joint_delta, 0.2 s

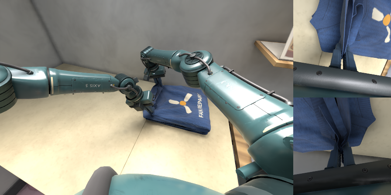R joints 90 9 -121 27 -82 83 -130, 647 -282 855, 0 -36 -93, 53 79 -31, 8. L joints 98 -1 -116 77 -66 38 37, 465 -159 859, 4 -50 -86, -50 -76 42, 6. Torso joints 346. Base. Head -18 42. Camera 109 -26 1280, 71 -23 -67, -31 -95 0

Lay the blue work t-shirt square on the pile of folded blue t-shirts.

R497508502514500486509497 L493499496495496496497498 B500500500
